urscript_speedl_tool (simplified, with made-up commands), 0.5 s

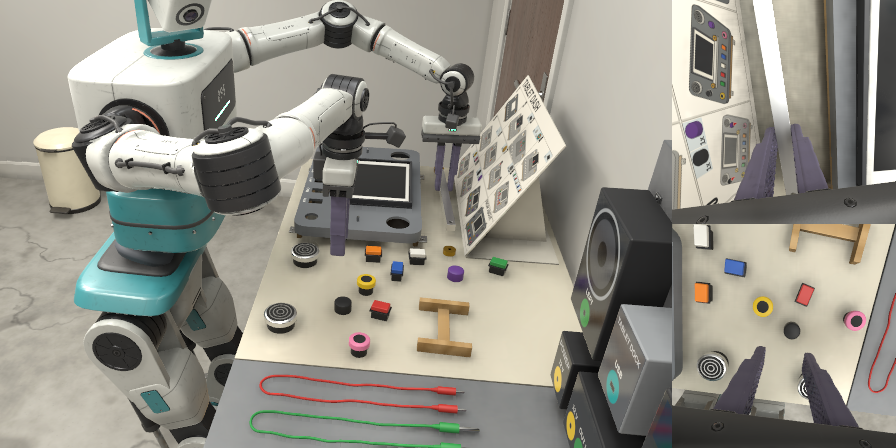R 17 576 894, -1 100 0, -11 0 -99, 46. L 273 681 1309, 0 100 0, -100 0 6, 18. Base. Camera 720, 1 52 85, 100 -2 0

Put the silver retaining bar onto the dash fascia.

right: speedl(in_tool([0.000, 0.000, 0.000, 0.00, 0.00, 0.00]), a=5)
right: rq_move(163)
left: speedl(in_tool([-0.004, 0.158, -0.145, 0.01, -0.01, 0.02]), a=5)
left: rq_move(254)
set_base([0.000, 0.000, 0.000])
